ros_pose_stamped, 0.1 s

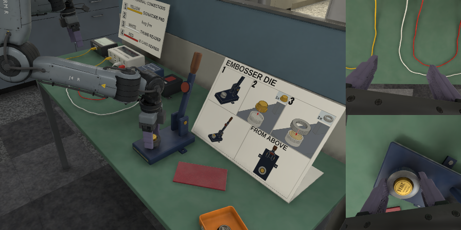R 270 -377 55, 0 0 -100, 76 65 0, 57. L 260 294 195, 7 -7 -99, -3 -100 7, 94. Base. Camera -87 -1030 655, 46 69 -56, 83 -56 0
right_pose: {position: {x: 0.2702, y: -0.3772, z: 0.0555}, orientation: {x: -0.416, y: -0.909, z: -0.001, w: 0.002}}
right_gripper: {position: 0.0573}
left_pose: {position: {x: 0.2601, y: 0.2944, z: 0.1946}, orientation: {x: 0.999, y: -0.012, z: 0.036, w: 0.035}}
left_gripper: {position: 0.0940}
base: {forward: 0.0000, left: 0.0000, turn_left: 0.000}

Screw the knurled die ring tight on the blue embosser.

right_pose: {position: {x: 0.2706, y: -0.3774, z: 0.0555}, orientation: {x: -0.560, y: -0.829, z: -0.002, w: 0.001}}
right_gripper: {position: 0.0473}
left_pose: {position: {x: 0.2600, y: 0.2936, z: 0.1944}, orientation: {x: 0.999, y: -0.012, z: 0.036, w: 0.036}}
